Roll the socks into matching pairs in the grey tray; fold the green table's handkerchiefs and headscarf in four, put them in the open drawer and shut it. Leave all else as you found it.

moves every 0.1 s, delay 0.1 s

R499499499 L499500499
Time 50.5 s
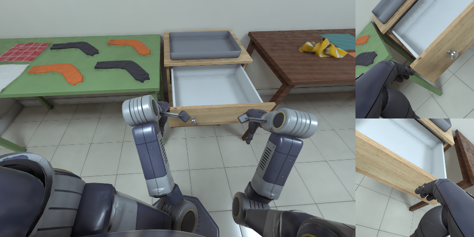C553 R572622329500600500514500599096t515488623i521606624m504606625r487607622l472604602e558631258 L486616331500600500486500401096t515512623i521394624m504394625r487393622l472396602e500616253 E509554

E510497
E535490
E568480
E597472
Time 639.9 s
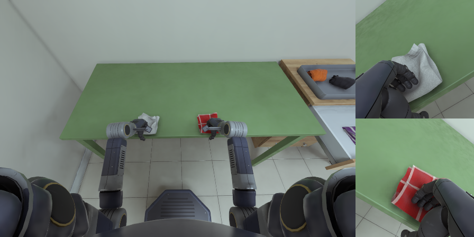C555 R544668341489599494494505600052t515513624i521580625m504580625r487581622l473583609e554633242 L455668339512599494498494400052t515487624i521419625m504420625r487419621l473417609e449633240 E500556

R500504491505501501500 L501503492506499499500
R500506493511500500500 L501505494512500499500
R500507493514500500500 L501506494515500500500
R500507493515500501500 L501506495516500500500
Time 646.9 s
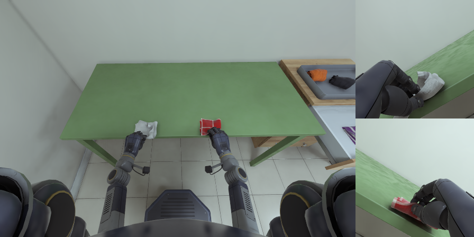C555 R544667335479573564492433574000t516561619i521574625m504572625r488569622l473571609e547624212 L455667333518574565496567426000t515463626i521449626m501450626r487453622l472452609e459623210 E500556

R500485506493497499500 L500485506493502501500
R499484507493498499500 L501484507493502501500
R499484508493499499500 L501484508493502501500
R500484508492499498500 L501485508492501501500
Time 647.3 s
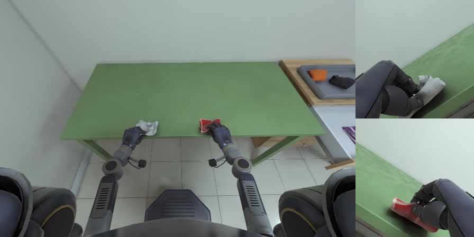C555 R543661338476580556488441580000t516561619i521574625m503572625r488569622l473571609e559625213 L455660336520580557492559420000t515463626i521449626m501450626r487453622l472452609e447624210 E500556

R500484508491499498500 L499484508491501501500
R500484509491499498500 L499483509491501501500
R500483510491500498500 L499483509491500502500
R500482510491501497500 L500483510491499503500
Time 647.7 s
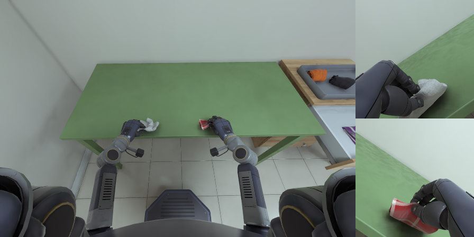C555 R543654342478587545484452586000t516561619i521574625m503572625r488569622l473571609e555628220 L455653339520587545489548413000t515463626i521449626m501450626r487453622l472452609e450628218 E500556

R500482510491502496500 L500482510491498504500
R500482510491503496500m501492498 L500482510491498504500
R499482510492503496500 L500482511491497503500
R499483510492503496500 L501482511492497503500
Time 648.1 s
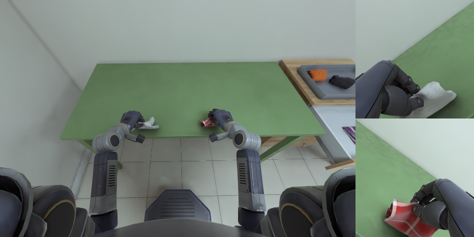C555 R543646346484593532485465593000t516561619i521574625m504572625r488569622l473571609e554632232 L455646344514593533489535407000t515463626i521449626m501450626r487453622l472452609e450631229 E500556

R499483510492503497500 L501483510493497504500
R499483509493502497500 L501483509493497504500
R499483507493502496500 L500483507493497503500
R499483506494503496500 L500484506493498503500
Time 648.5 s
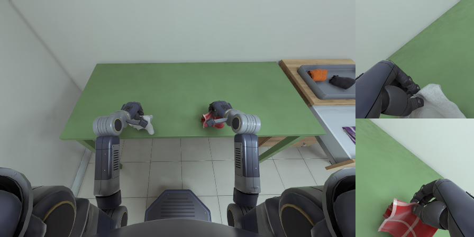C555 R543639350490597522488477597000t516561619i521574625m504572625r488569622l473571609e553633247 L455639348508597522493523403000t515462626i521449626m501450626r487453622l472452609e449633244 E500556

R499484505495503497500 L501485505494498504500
R499486505495502497500 L501485504495498503500
R499487504495502497500 L501487504495498503500
R499488503496502497500 L501489503496498503500
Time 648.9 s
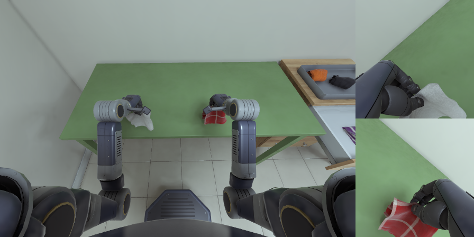C555 R543632353497599513491487599000t516561619i521574625m504572625r488569622l473571609e552632259 L455632350503599513496513401000t515462626i521449626m501450626r487453622l472452609e449632257 E500556

R500493501497501498500 L500492501498499501500
L500497500
R500499499 L500499499500500500500
hold
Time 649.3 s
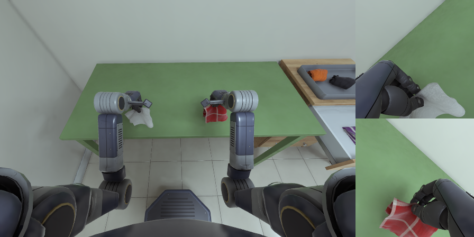C555 R543629353500600508492492599000t516561619i521574625m504572625r488569622l473571609e551631265 L455629351501600509497509400000t515462626i521449626m501450626r487453622l472452609e449631262 E500556

hold
hold
hold
hold
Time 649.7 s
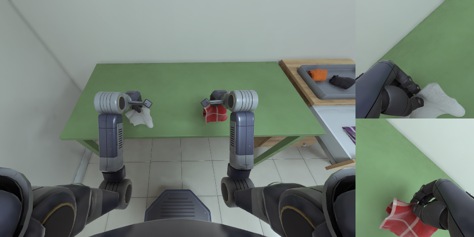C555 R543629354500600509492491599000t516561619i521574625m504572625r488569622l473571609e551631265 L455629351500600509497509400000t515462626i521449626m501450626r487453622l472452609e449631263 E500556

hold
hold
hold
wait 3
B500499500
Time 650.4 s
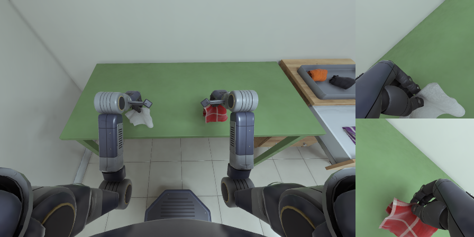C555 R543629354500600509492491599000t516561619i521574625m504572625r488569622l473571609e551631265 L455629351500600509497509400000t515462626i521449626m501450626r487453622l472452609e449631263 E500556

B500496500
B500492500
B501487500
B501482501
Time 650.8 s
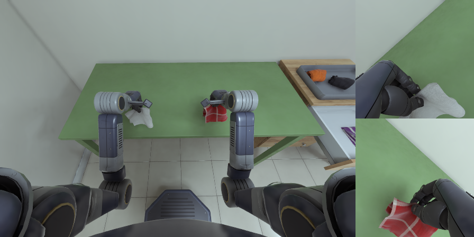C555 R543629354500600509492491599000t516561619i521574625m504572625r488569622l473571609e551631265 L455629351501600509497509400000t515462626i521449626m501450626r487453622l472452609e449631263 E500556

B501478501
B501475500
B501471500
B501467501
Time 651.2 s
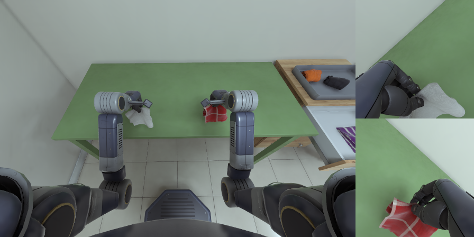C555 R543629354500600509492491599000t516561619i521574625m504572625r488569622l473571609e550631265 L455629351501600509497509400000t515462626i521449626m501450626r487453622l472452609e448631263 E500556

B501463501
B502459501
B502456501
B502453501
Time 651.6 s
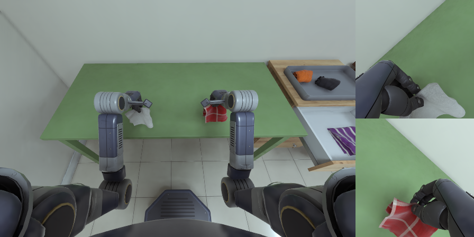C555 R543629354500600509492491599000t516561619i521574625m504572625r488569622l473571609e549631265 L455629351501600509497509400000t515462626i521449626m501450626r487453622l472452609e447631263 E500556

B502449501
B502446501
B502443501
B502441501
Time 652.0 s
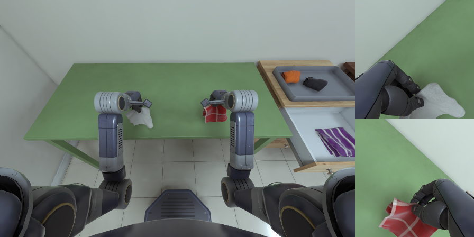C555 R543629354500600509492491599000t516561619i521574625m504572625r488569622l473571609e549631265 L455629351501600509497509400000t515462626i521449626m501450626r487453622l472452609e446631263 E500556

B503439502
B503437502
B503434502
B502433501
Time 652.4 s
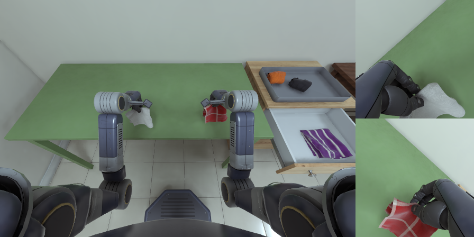C555 R543629354500600509492491599000t516561619i521574625m504572625r488569622l473571609e548631265 L455629351501600509497509400000t515462626i521449626m501450626r487453622l472452609e446631263 E500556

B502432501
B503430501
B503429502
B503429502
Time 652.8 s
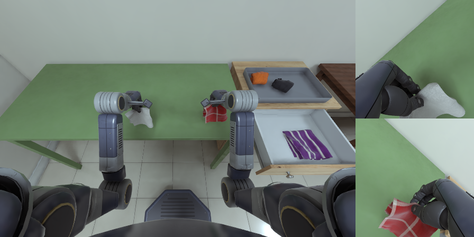C555 R543629354500600509492491599000t516561619i521574625m504572625r488569622l473571609e548631265 L455629351500600509497509400000t515462626i521449626m501450626r487453622l472452609e445631263 E500556

B503428502
B503428501
B503428501
B503429502
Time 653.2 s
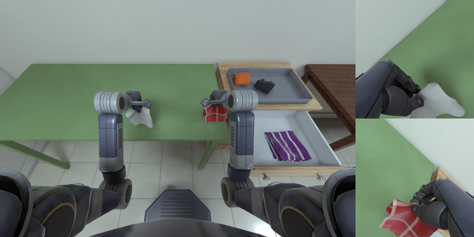C555 R543629354500600509492491599000t516561619i521574625m504572625r488569622l473571609e547631265 L455629351500600509497509400000t515462626i521449626m501450626r487453622l472452609e445631262 E500556

B503430502
B502430501
B502431501
B503433502
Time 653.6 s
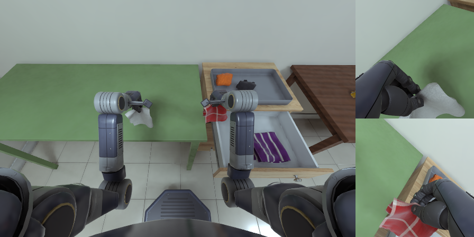C555 R543629354500600509492491599000t516561619i521574625m504572625r488569622l473571609e548631265 L455629351500600509497509400000t515462626i521449626m501450626r487453622l472452609e445631262 E500556

B503435502
B503436501
B503438501
B502441501
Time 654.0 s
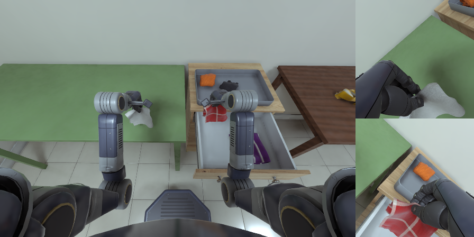C555 R543629354500600509492491599000t516561619i521574625m504572625r488569622l473571609e548631265 L455629351500600509497509400000t515462626i521449626m501450626r487453622l472452609e445631262 E500556

B502444502
B502447502
B502449501
B502452501
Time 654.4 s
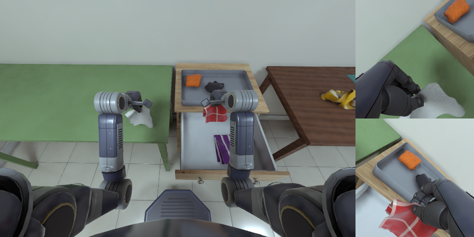C555 R543629354500600509492491599000t516561619i521574625m504572625r488569622l473571609e548631265 L455629351500600509497509400000t515462626i521449626m501450626r487453622l472452609e446631263 E500556

B502456501
B501460501
B501463501
B502466501
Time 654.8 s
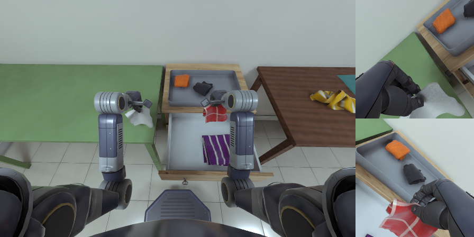C555 R543629354499600509492491599000t516561619i521574625m504572625r488569622l473571609e549631265 L454629351500600509497509400000t515462626i521449626m501450626r487453622l472452609e446631262 E500556

B502470500
B501475500
B500479500
B500483501
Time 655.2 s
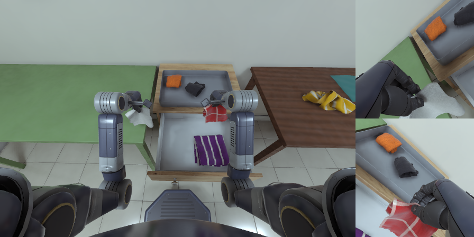C555 R543629354499600508492492599000t516561619i521574625m504572625r488569622l473571609e549631265 L454629351500600509497509400000t515462626i521449626m501450626r487453622l472452609e447631262 E500556

B501487501
B501492500
B500496500
hold
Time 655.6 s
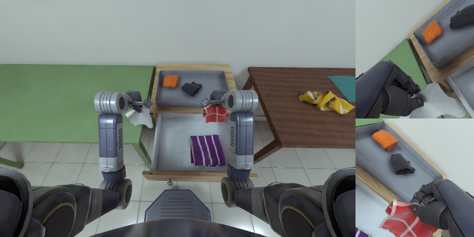C555 R543629354499600509492491599000t516561619i521574625m504572625r488569622l473571609e550631265 L454629351500600509497509400000t515462626i521449626m501450626r487453622l472452609e448631263 E500556

hold
hold
hold
hold
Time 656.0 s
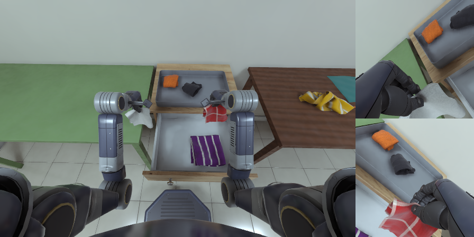C555 R543629354500600509492491599000t516561619i521574625m504572625r488569622l473571609e552631265 L455629351500600509497509400000t515462626i521449626m501450626r487453622l472452609e449631263 E500556

hold
hold
hold
hold
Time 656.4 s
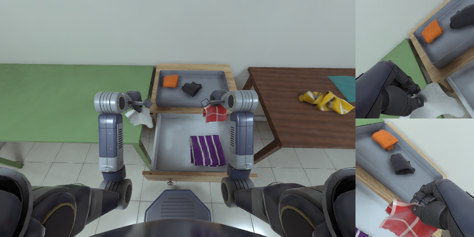C555 R543629354500600509492491599000t516561619i521574625m504572625r488569622l473571609e551631265 L455629351500600509497509400000t515462626i521449626m501450626r487453622l472452609e449631263 E500556

hold
hold
hold
hold
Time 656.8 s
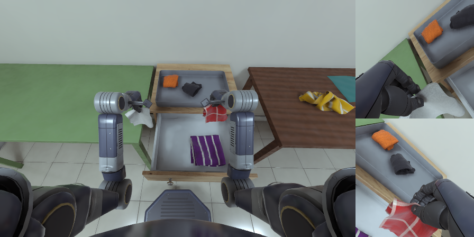C555 R543629354500600509492491599000t516561619i521574625m504572625r488569622l473571609e551631265 L455629351500600509497509400000t515462626i521449626m501450626r487453622l472452609e449631263 E500556

hold
hold
hold
hold
hold
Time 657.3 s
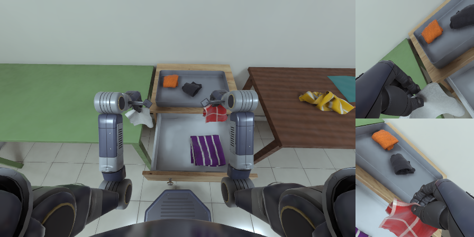C555 R543629354500600509492491599000t516561619i521574625m504572625r488569622l473571609e551631265 L455629351500600509497509400000t515462626i521449626m501450626r487453622l472452609e449631263 E500556

L508501495
L516502492499500500500
L520503489
L521504488499500500500
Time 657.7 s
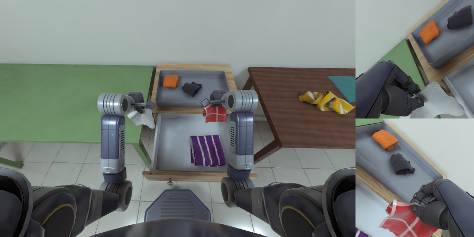C555 R543629354500600509492491599000t516561619i521574625m504572625r488569622l473571609e551631265 L458630350500600508497508400000t515462626i521449626m501450626r487453622l472452609e449631261 E500556

L522506487498501500500
L523507486498501500500
L524509484498500500500
L523509483498500500500
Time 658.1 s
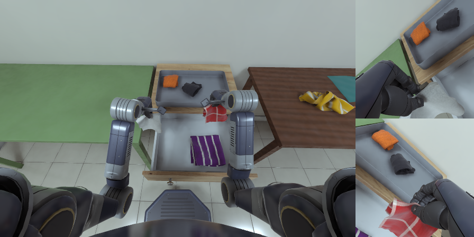C555 R543629354500600509492491599000t516561619i521574625m504572625r488569622l473571609e551631265 L468632344500600506496506400000t515462626i521449626m501450626r487453622l472452609e450632258 E500556

L523511482498501500500
L522512481498501500500
L521514480497500500500
L521516478496499500500
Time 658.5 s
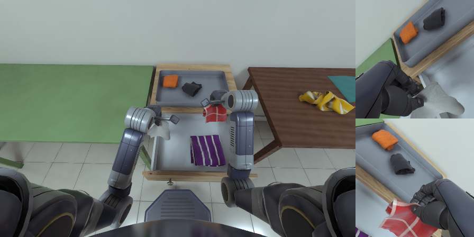C555 R543629354500600509492491599000t516561619i521574625m504572625r488569622l473571609e551631265 L478637337500600503496503400000t515462626i521449626m501450626r487453622l472452609e450633252 E500556

L521518477496499500500
L520519476496500500500
L518521476497500500500
L516522476497500500500
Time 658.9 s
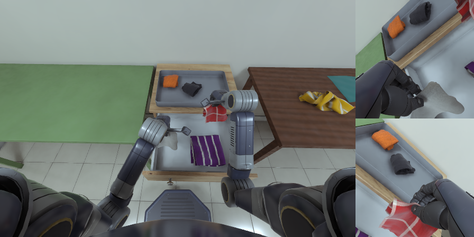C555 R543629354500600509492491599000t516561619i521574625m504572625r488569622l473571609e551631265 L488645327500600497497497400000t515462626i521448626m501450626r487453622l472452609e448633247 E500556

L514522477497500500500
L511523479496499500500
L509523480496499500500
L507523482496500499500
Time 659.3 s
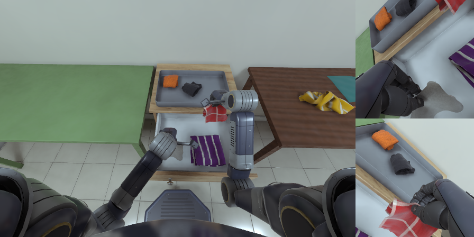C555 R543629354500600509492491599000t516561619i521574625m504572625r488569622l473571609e551631266 L494656317500600492497492400000t515462626i521448626m501450626r487453622l472452609e445633241 E500556

L505523482496500498500
L504523484496500498500
L503523488496500499500
L501522492496500499500
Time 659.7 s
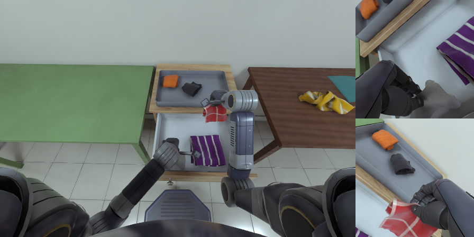C555 R543629354500600509492491599000t516561619i521574625m504572625r488569622l473571609e551631266 L497666309502599486498486401000t515462626i521448626m501450626r487453622l472452609e442632235 E500556

L500520496496499498500
L500517499496499498500
L500510500
hold
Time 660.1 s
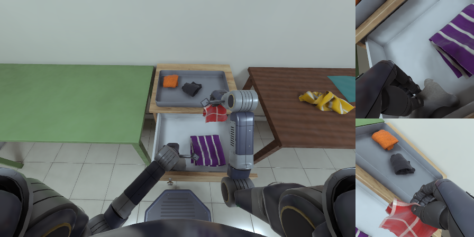C555 R543629354500600509492491599000t516561619i521574625m504572625r488569622l473571609e551631266 L498676307504598480498480402000t515462626i521448626m501450626r487453622l472452609e442632234 E500556

hold
hold
hold
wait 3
L499504500498500499500
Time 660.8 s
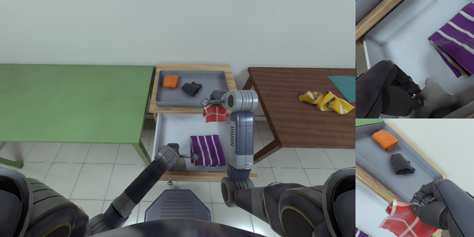C555 R543629354500600509492491599000t516561619i521574625m504572625r488569622l473571609e551631266 L498676307504598479498480402000t515462626i521448626m501450626r487453622l472452609e442632234 E500556

L499507502496500499500
L500509504496500499500
L500509506495500499500
L500509507495500500500
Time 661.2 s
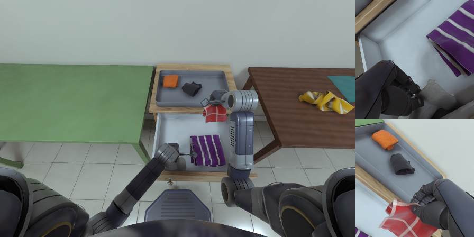C555 R543629354500600509492491599000t516561619i521574625m504572625r488569622l473571609e551631266 L498679308506597475497475403000t515462626i521448626m501450626r487453622l472452609e443632236 E500556

L500508508495500500500
L500508509494499499500
L500507511493499499500
L500506512493500499500
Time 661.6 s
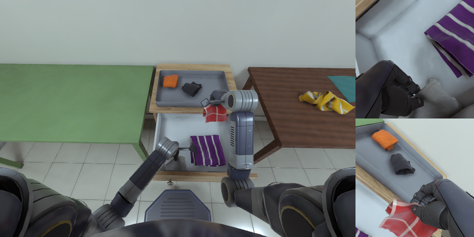C555 R543629354500600509492491599000t516561619i521574625m504572625r488569622l473571609e551631266 L498683312507594466498467406000t515462626i521448626m501450626r487453622l472452609e446633241 E500556

L500506512494500500500
L500506513494500500500
L500506513494500499500
L500507512494499499500
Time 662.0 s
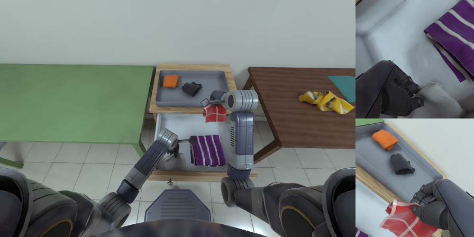C555 R543629354500600509492491599000t516561619i521574625m504572625r488569622l473571609e551631265 L498686317507590457498457410000t515462626i521448626m501450626r487453622l472452609e449633250 E500556

L500507511494499500500
L500506511495500500500
L500505510496500500500
L500504508496500499500
